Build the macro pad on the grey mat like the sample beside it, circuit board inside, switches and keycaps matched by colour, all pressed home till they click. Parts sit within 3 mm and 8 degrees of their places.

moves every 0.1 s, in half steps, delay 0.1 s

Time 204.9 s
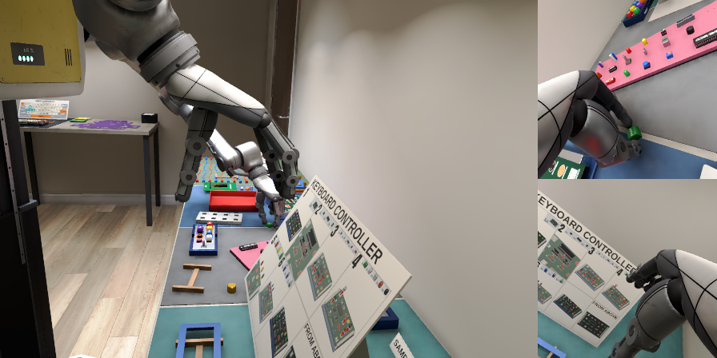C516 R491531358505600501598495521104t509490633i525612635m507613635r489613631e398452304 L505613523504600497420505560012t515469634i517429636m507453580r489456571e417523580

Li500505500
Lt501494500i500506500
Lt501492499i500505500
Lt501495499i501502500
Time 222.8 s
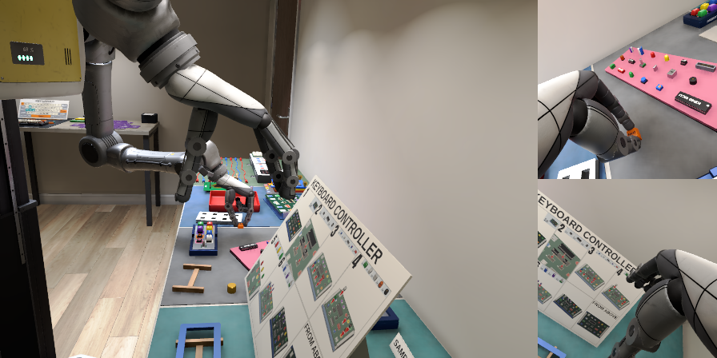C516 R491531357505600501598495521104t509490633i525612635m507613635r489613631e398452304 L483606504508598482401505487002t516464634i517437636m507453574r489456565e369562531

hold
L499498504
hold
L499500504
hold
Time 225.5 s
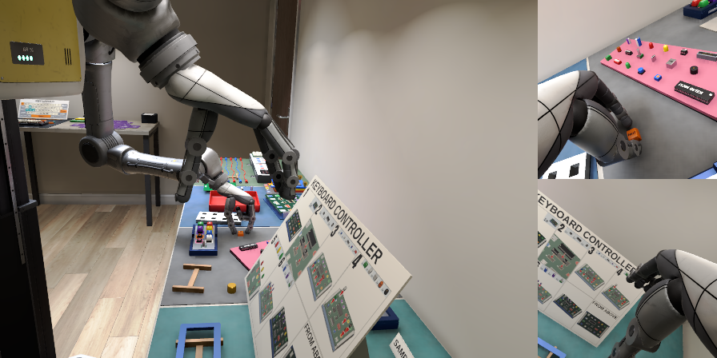C516 R491531357505600501598495521104t509490633i525612635m507613635r489613631e398452304 L483612505507598480401504487011t515469635i516429636m507453579r489457570e369562531

L498494501m499500501r500500501
L498486501
L499474503
L499474503500510500500
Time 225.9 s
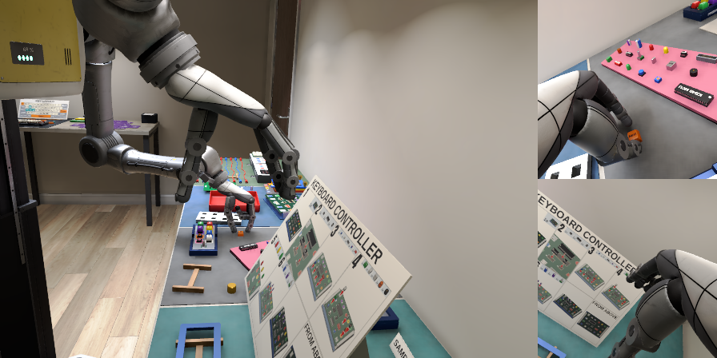C516 R491531357505600501598495521104t509490633i525612635m507613635r489613631e398452304 L483611504507598480401504487011t515469635i516429636m506453580r489457571e369562531

L499484503504528499500
L500494500506548498500
L502496499508564499500
L503496501508572499500
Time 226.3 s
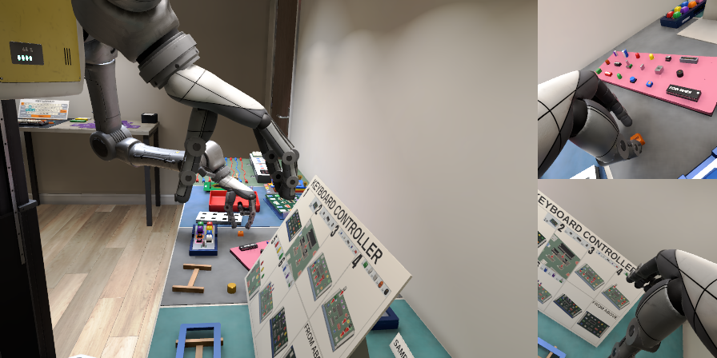C516 R491531357505600501598495521104t509490633i525612635m507613635r489613631e398452304 L483608504502599483402505517011t515469635i516429636m506453580r489457571e376556549

L500496500508576497500
L500496500507578496500
L498496501506578494500
L498494501506576494500
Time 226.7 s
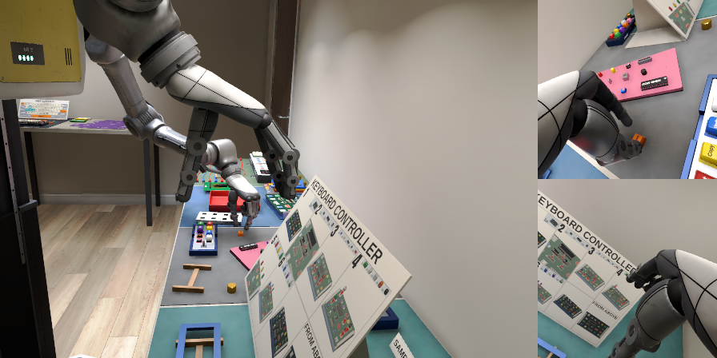C516 R491531358505600501598495521104t509490633i525612635m507613635r489613631e398452304 L484608504498599489420505560011t515469635i516429636m506453580r489457571e389544568

L498494501504576492500
L498494501504574492500e612410538
L499494503502572493500
L498494501500562494500
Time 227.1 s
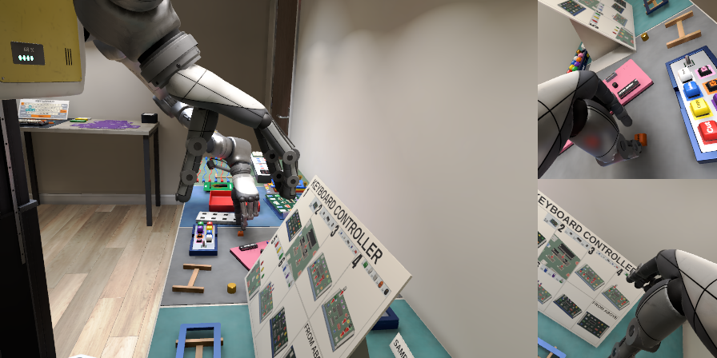C516 R492531358505600501598495521104t509490633i525612635m507613635r489613631e398452304 L483607504499600495462505592011t515469635i516429636m506453580r489457571e411525581

L500494500501544496500
L497496497499526498500
L498496501500512500500
L498496501
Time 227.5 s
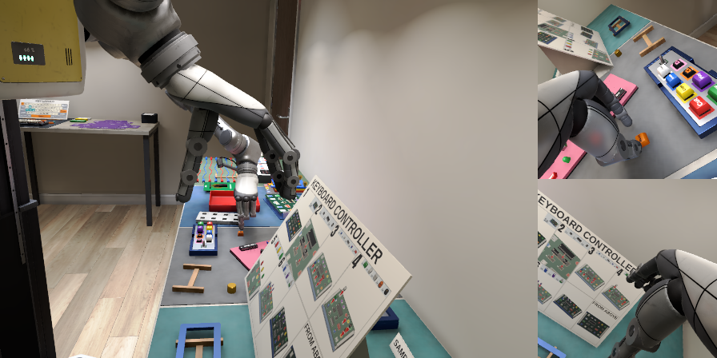C516 R491531358505600501598495521104t509490633i525612635m507613635r489613631e398452304 L483607504501600495489505599011t515469635i516429636m506453580r489457571e422518581

hold
hold
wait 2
L497500499
hold
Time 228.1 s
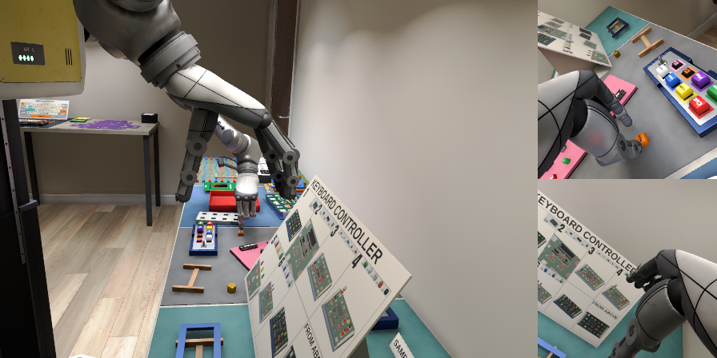C516 R492531358505600501598495521104t509490633i525612635m507613635r489613631e398452304 L483606504500600495490505599011t515469635i516429636m506453580r489457571e423518581

hold
hold
L498514501i501500500
L498530501
L498532501
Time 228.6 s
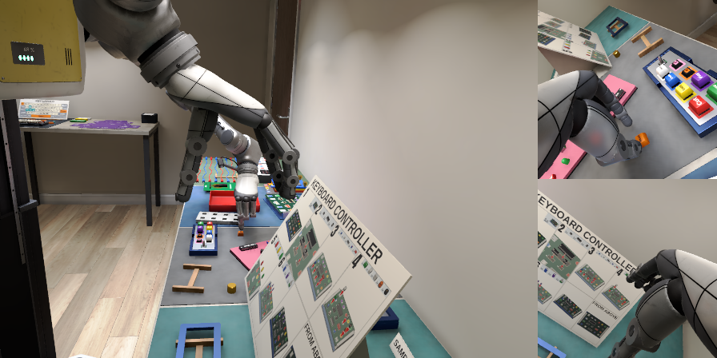C516 R491531358505600501598495521104t509490633i525612635m507613635r489613631e398452304 L483608504501600495490505599011t515469635i517429636m506453580r489457571e423518580

L500522500i499500500
L498510501
hold
hold
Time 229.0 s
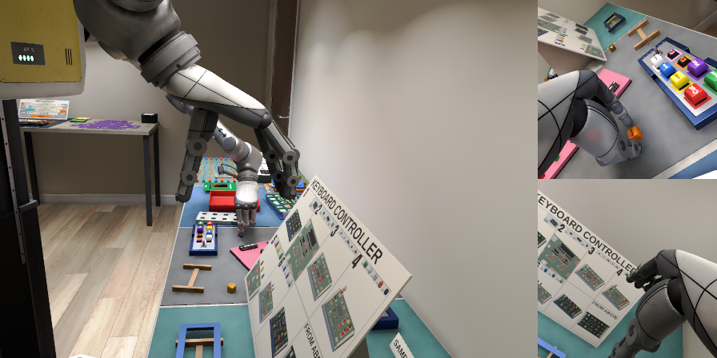C516 R492531358505600501598495521104t509490633i525612635m507613635r489613631e398452304 L484613504500600495489505599012t515469635i517429636m506453580r489457571e423521578

L498500501
hold
hold
L498502501
Lt500501500
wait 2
Lt500497500i500505500
Lt501495500i500506500
Li501507500
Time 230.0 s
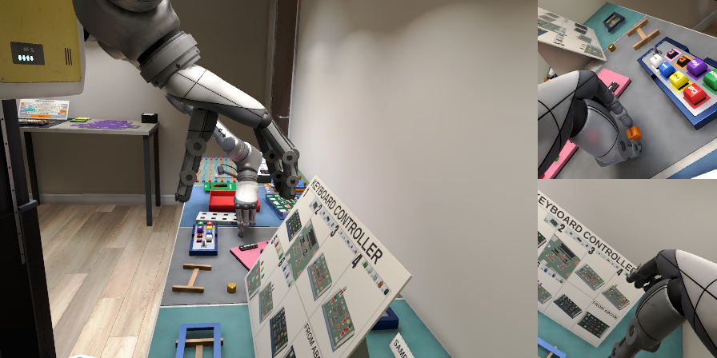C516 R491531358505600501598495521104t509490633i525612635m507613635r489613631e398452304 L484613504500600495490505599010t515469634i517430636m506453580r489457571e423521578

Lt501495500i501506500
Lt501495500
Lt500499499
Lt500495498i500506498m500500499r500500499
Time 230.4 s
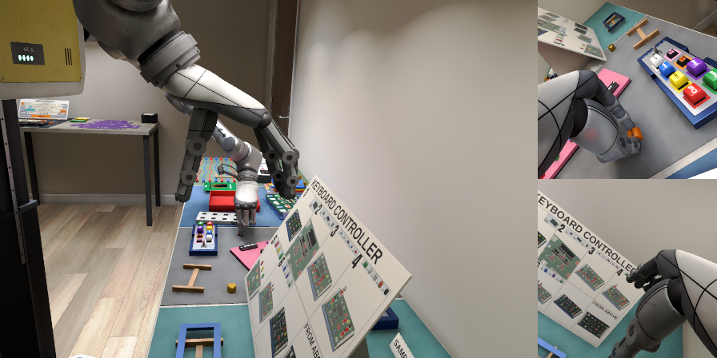C516 R491531358505600501598495521104t509490633i525612635m507613635r489613631e398452304 L484613505500600495490505599004t516465635i517437636m506453580r489457571e423521578

Lt501494498i501507497m501500497r500500497
L497500499i501506498m501500496
L497496499r500500497
L497490499m500500497r500500497
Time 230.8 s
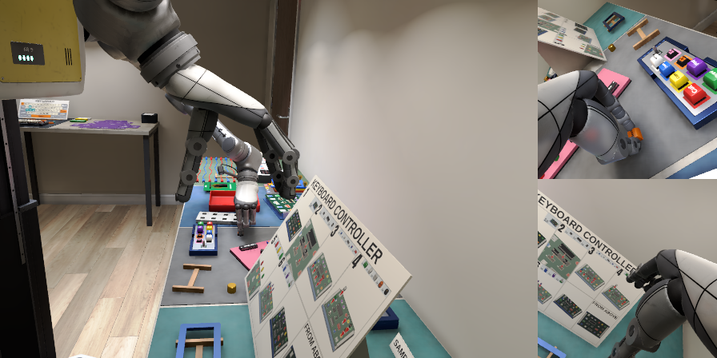C516 R491531358505600501598495521104t509490633i525612635m507613635r489613631e398452304 L484613504500600495490505599003t516466634i518439635m507453577r489457569e423521578

L500482500m500500497
L498474501r500499498
L498466501
L488458496
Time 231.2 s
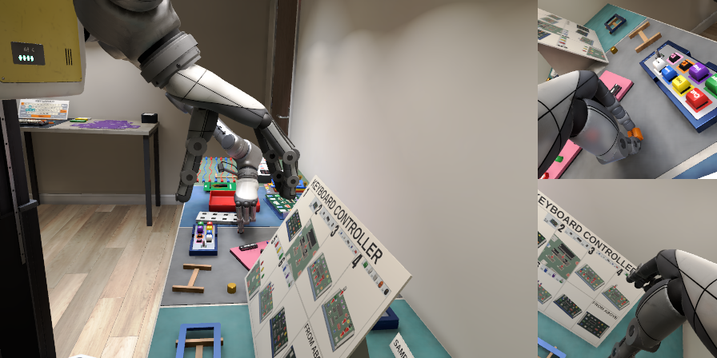C516 R492531358505600501598495521104t509490633i525612635m507613635r489613631e398452304 L484610504500600495489505599003t516465634i518438636m507453573r489456566e423520580

L471450484
L446454472500498500500
L422468457500496500500
L409484449500496500500
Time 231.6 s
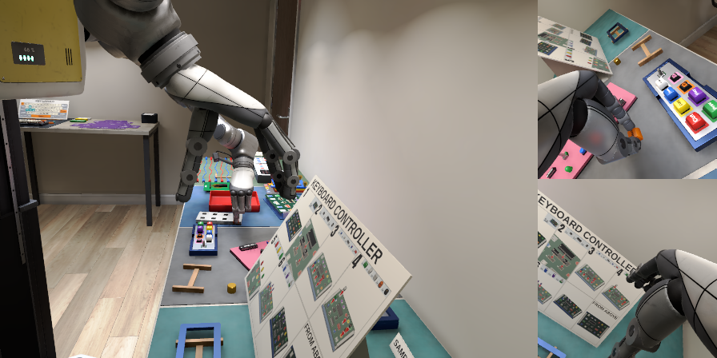C516 R492531358505600501598495521104t509490633i525612635m507613635r489613631e398452304 L478601501501600495489505599003t516465634i518438636m507453573r489456565e420515584

L404494448498496501500e438542498
L417502454498496501500e440546491
L438508466499496498500e452540489
L461510479
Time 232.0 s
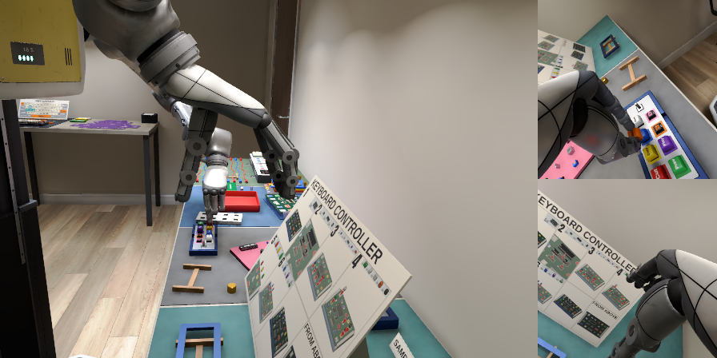C516 R491531358505600501598495521104t509490633i525612635m507613635r489613631e398452304 L460599492501600495486505599003t516465634i518438636m507453573r489456565e408522584

L482506491
hold
hold
hold
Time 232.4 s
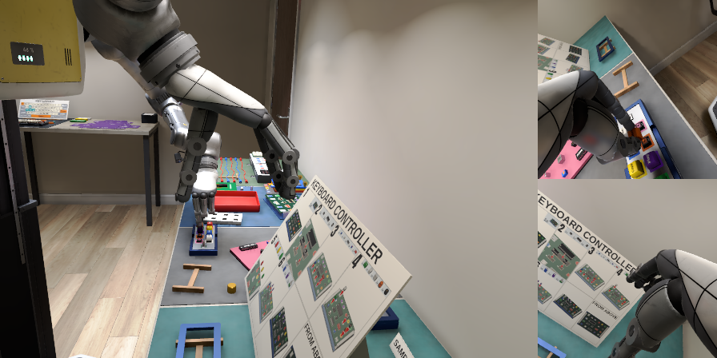C516 R492531358505600501598495521104t509490633i525612635m507613635r489613631e398452304 L456600489502600495485505599003t516465634i518438636m507453573r489456565e404525583

L497516499500494500500
L497532497502490499500
L497532497
L499522498501498497500
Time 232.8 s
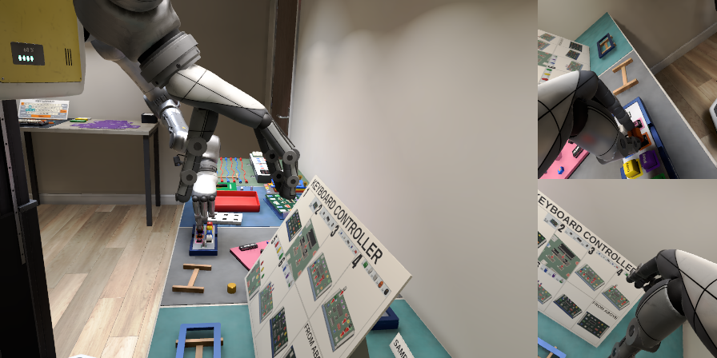C516 R491531358505600501598495521104t509490633i525612635m507613635r489613631e398452304 L455604488501600495481505598003t516465634i518438636m507453573r489456565e402528582

hold
L498504501
hold
hold
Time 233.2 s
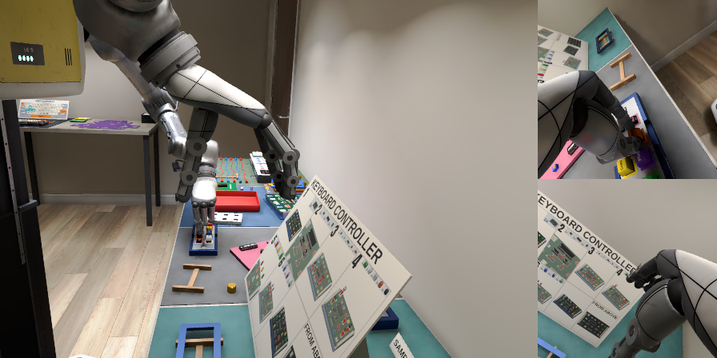C516 R492531358505600501598495521104t509490633i525612635m507613635r489613631e398452304 L456607488502600496481504598003t516465634i518438636m507453573r489456565e401530580

hold
Lt500497499i500503499
Lt500501500i500501500
Li500499500
Lt500501500
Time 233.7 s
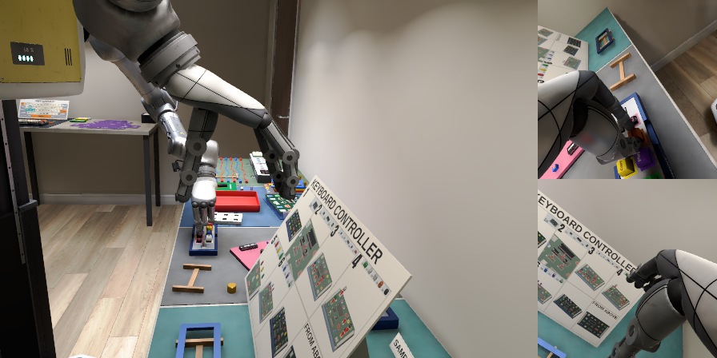C516 R491531358505600501598495521104t509490633i525612635m507613635r489613631e398452304 L456607488502600496481504598004t516466634i517438636m507453573r489456565e401530580

Lt500501500i500499500
Lt500502500i500498500
Lt499505500i499496500
Lt499506500
Lt499506500
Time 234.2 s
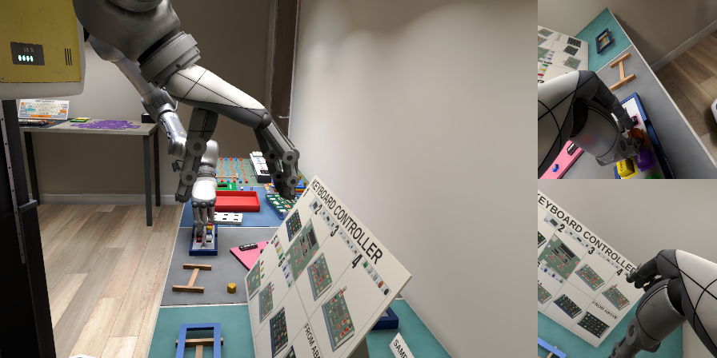C516 R491531357505600501598495521104t509490633i525612635m507613635r489613631e398452304 L456607488502600496481504598006t516467634i517435636m507453573r489456565e401530580

Lt499506501i500499500
L499498503t499507501
L499494503
L497490505t499507501
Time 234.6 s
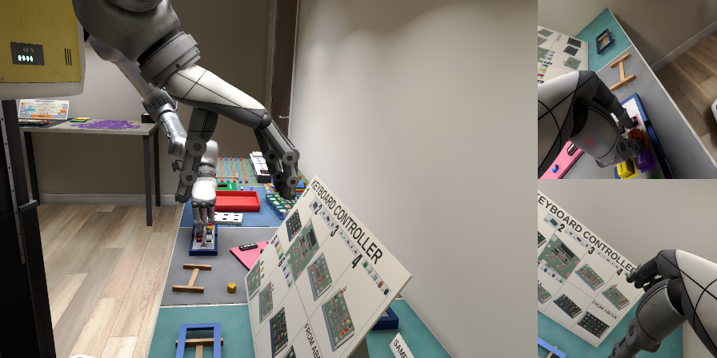C516 R491531357505600501598495521104t509490633i525612635m507613635r489613631e398452304 L456607488502600496481504598008t516468633i517433636m507453573r489456565e401530580

L497484505t499507501
L499484503
L499490503t499507501
Lt499506501
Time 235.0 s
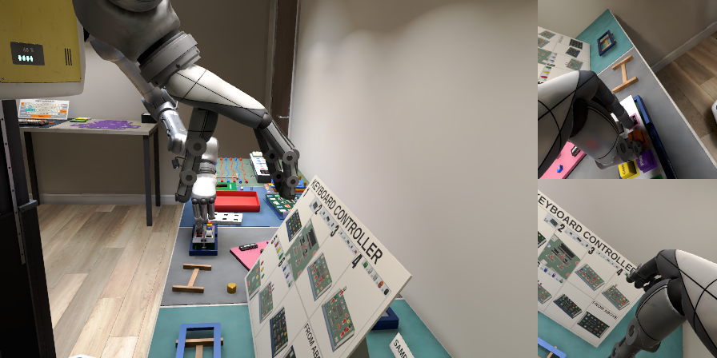C516 R491531358505600501598495521104t509490633i525612635m507613635r489613631e398452304 L456604488503600496481504598014t515474634i517433636m507453573r489456565e401529581

Lt500498501i499497500m500500502r500501502
Lt501494500m500499504r500501504
L498498501501500502500i500505500m499500507r500501506
L499498503503500503500t501493500r500500504
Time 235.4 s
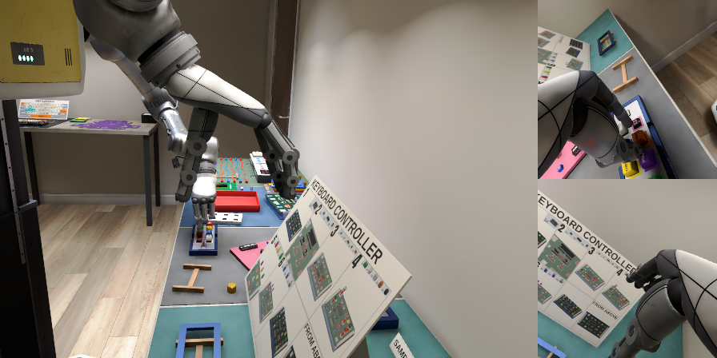C516 R491531358505600501598495521104t509490633i525612635m507613635r489613631e398452304 L456604488502600496481504598013t515471635i516431636m507453576r489457568e401529581

L499498503503500503500t501494500i501507500
L499498503503500501500t501494500i501506500
L498500501t501494500i501506500
Lt501494500i501506500
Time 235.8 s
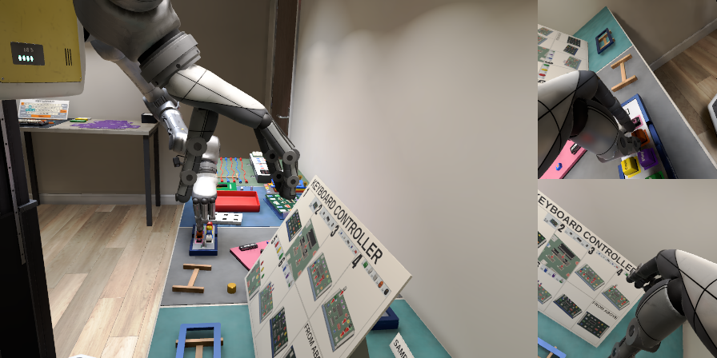C516 R492531358505600501598495521104t509490633i525612635m507613635r489613631e398452304 L455604489501600498481502598000t516463635i518441636m506453580r489457571e402529581

Lt501494500
Lt501494499
L498506501t501494500
L498518501t500495498i500505498m500500499r500500499
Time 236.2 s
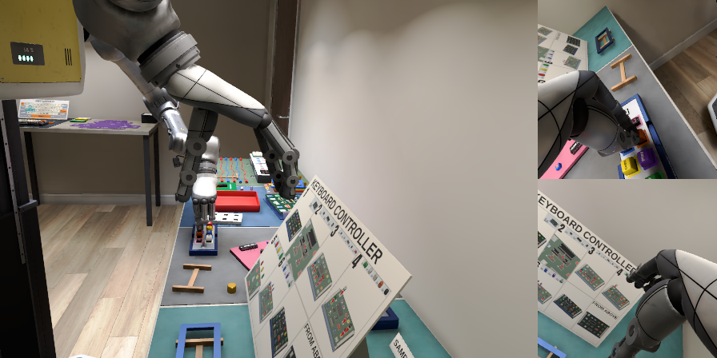C516 R491531358505600501598495521104t509490633i525612635m507613635r489613631e398452304 L455604489501600498481502598000t517458635i518445636m506453580r489457571e402529581

L498524501t500495498m500500497r500500497
L498524501t500497499i500501500
L497524503t502485496i503513495m501500496r500500497
L497524503t502484495r500500497
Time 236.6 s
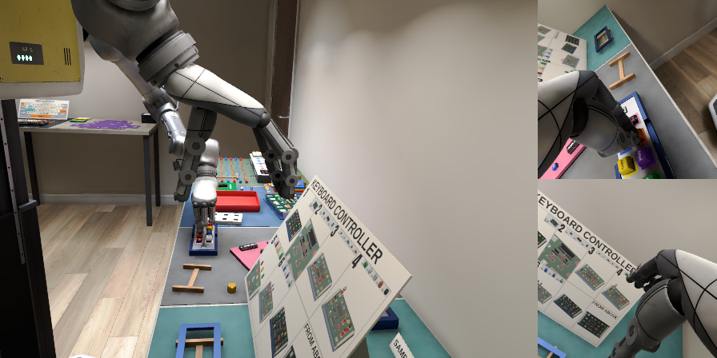C516 R491531357505600501598495521104t509490633i525612635m507613635r489613631e398452304 L456607488501600498481502598000t517459635i519447635m506453578r489456569e402530580

Lt502485495m500500497r500500497
Lt502485495i499512495m500500497r500500497
hold
L495512504t501487496i499510496
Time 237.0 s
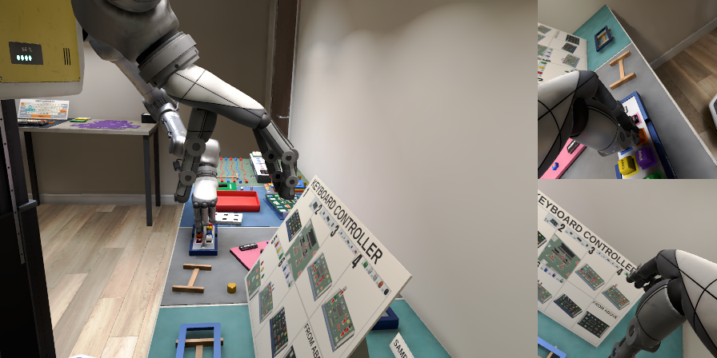C516 R491532357505600501598495521104t509490633i525612635m507613635r489613631e399452304 L456607488501600498480502598000t517459635i521448635m507453573r489456564e402530580

L495494504t500497498i499500499m500500502r500500502
L497478503t499507499i498486501m500500506r500500506
L497470503t498511500i498482501m500500507r500500506
L496462501i497486500r500500504
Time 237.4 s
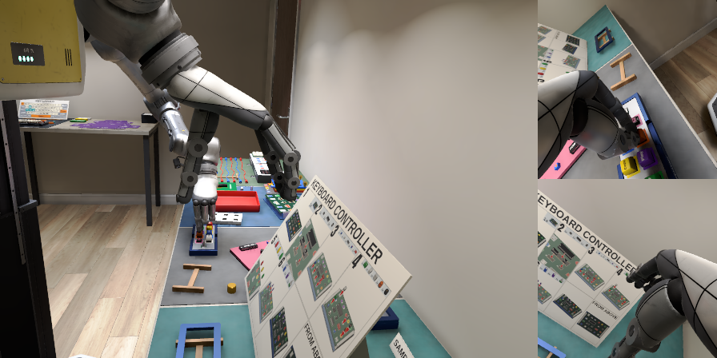C516 R492532358505600501598495521104t509490633i525612635m507613635r489613631e398452304 L456603489501600498481502598003t516464634i519436636m507453578r489457569e402528582

L496454501497500499500r500500502
L497446499496500499500
L498448501494500500500
L498462501
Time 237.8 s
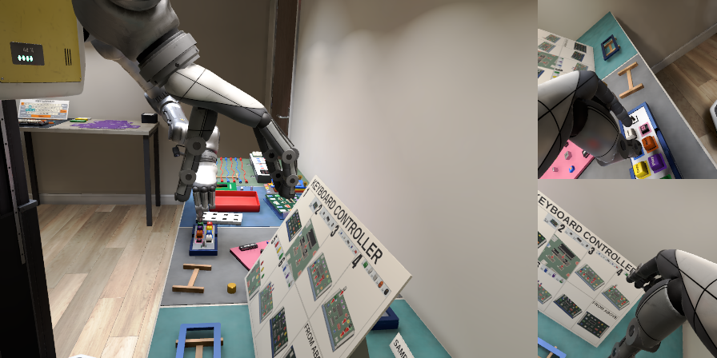C516 R491531358505600501598495521104t509490633i525612635m507613635r489613631e398452304 L455593489501600496480504598011t515469635i517430635m507453580r489457571e403523585

L499482503
hold
hold
B500501499
B501505491
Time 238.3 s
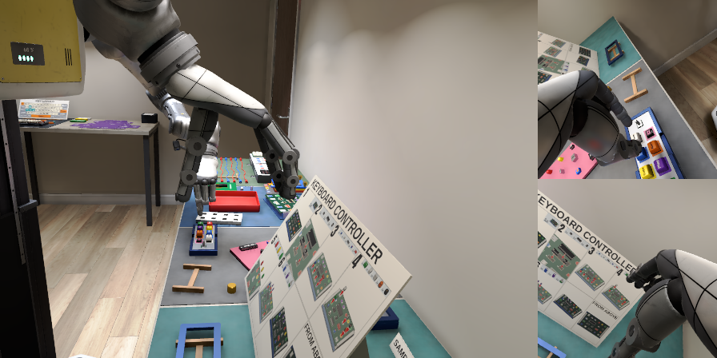C516 R491531358505600501598495521104t509490633i525612635m507613635r489613631e398452304 L455591489501600495480505598011t515469635i517430635m507453580r489457571e403522586

B503513475
B506523457
B508530443
B510535434
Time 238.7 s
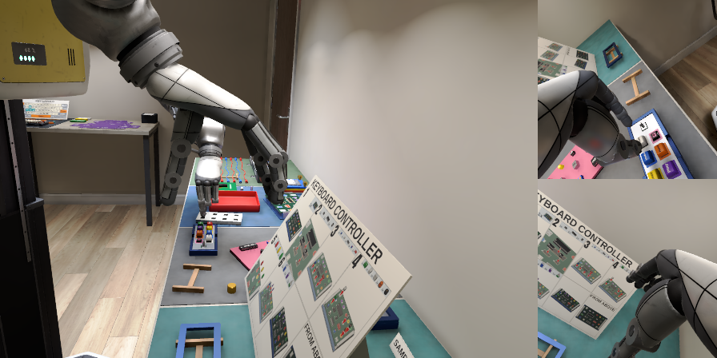C516 R487531352505600501599495514104t509490633i525612635m507613635r489613631e391452306 L459591486501600495487505599011t515469635i517430635m507453580r489457571e414522587

B510536431
B510534434
B508529443
B506522457
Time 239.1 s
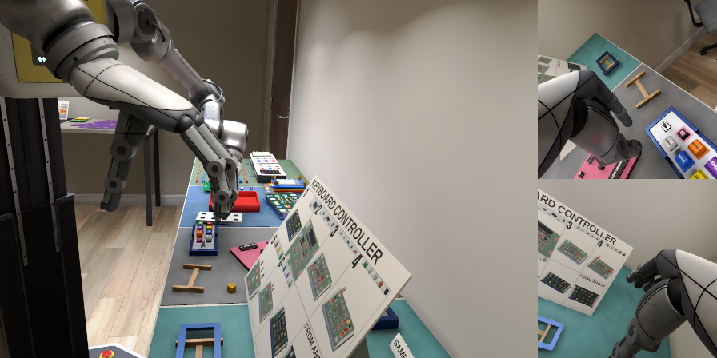C516 R473531343505600500600495495104t509490633i525612635m507613635r489613631e369452314 L472591479500600495506505600011t515469635i517430635m507453580r489457571e445522586

B503513475
hold
hold
hold
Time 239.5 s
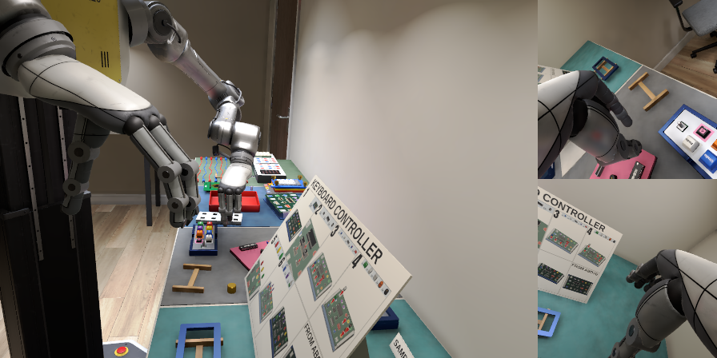C516 R466531339505600499599495487104t509490633i525612635m507613635r489613631e360452319 L476591474499600495514505599011t515469635i517430635m507453580r489457571e459522583

hold
hold
hold
hold
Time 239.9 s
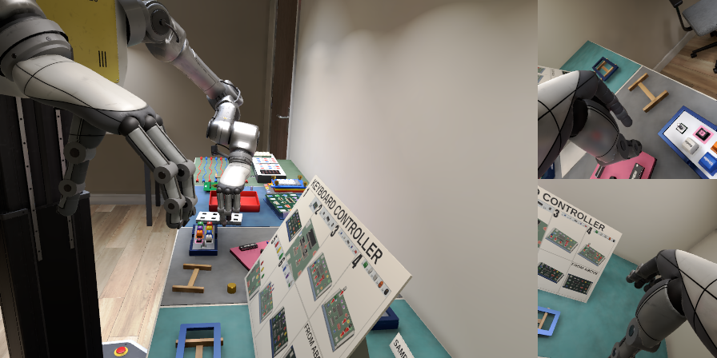C516 R466531338505600500599495487104t509490633i525612635m507613635r489613631e360452319 L476591474499600495514505599011t515469635i517430635m507453580r489457571e459522583

hold
hold
L522504522500480500500
L549512545500460500500
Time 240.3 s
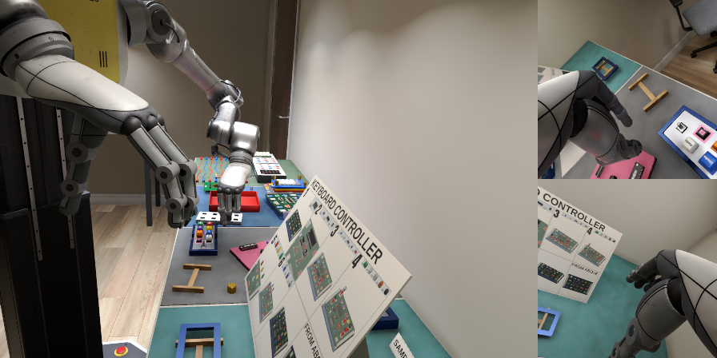C516 R466531338505600500599495487104t509490633i525612635m507613635r489613631e360452319 L476591474499600495513505599011t515469635i517430635m507453580r489457571e459522583

L571518567500440500500
L584520579499430498500
L592518585499424498500
L595512586501422497500e403558489
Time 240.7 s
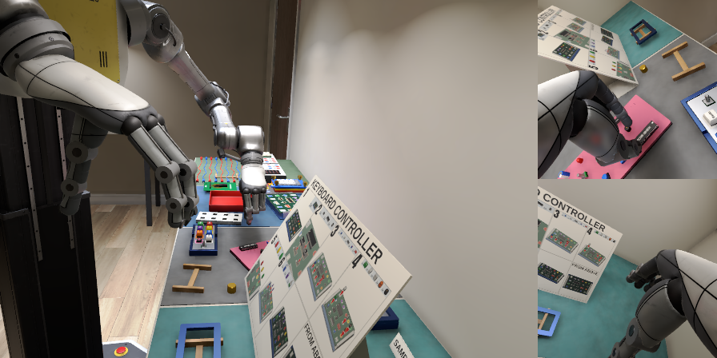C516 R466531339505600500599495487104t509490633i525612635m507613635r489613631e360452319 L492595488501600495471505596011t515469635i517430635m507453580r489457571e446524589

L595506586501420497500e410568471
L595504586501418497500
L595502586503418497500
L595504586503420497500
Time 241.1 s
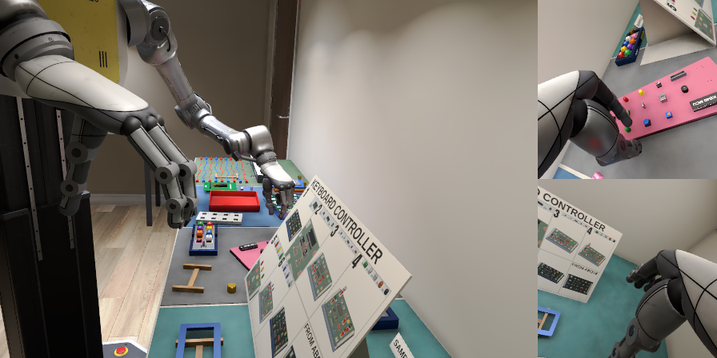C516 R466531338505600500599495487104t509490633i525612635m507613635r489613631e361452319 L514596507503600496420505560011t515469635i517430635m507453580r489457571e427539582

L589518582503426497500
L579534572502434499500
L557542550502450499500
L534538533503468497500
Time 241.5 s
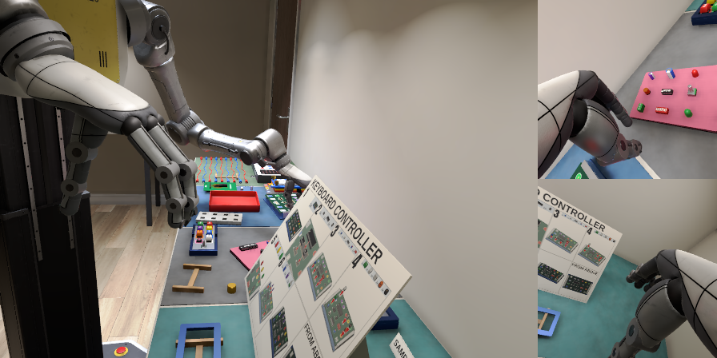C516 R466531338505600500599495487104t509490633i525612635m507613635r489613631e361452319 L530602521504600498402504519011t515469635i517430635m507453580r489457571e425550568

L514524516503484497500
hold
hold
hold
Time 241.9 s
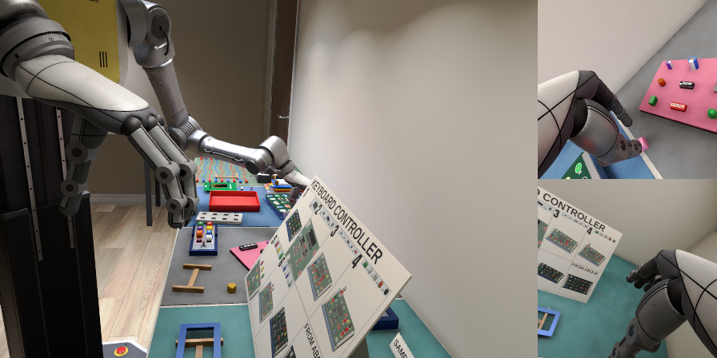C516 R466531338505600500599495487104t509490633i525612635m507613635r489613631e360452319 L532605523505600499401505512011t515469635i517430635m507453580r489457571e425552564

L496518506
L493536511500498500500
L492538509
L497526503
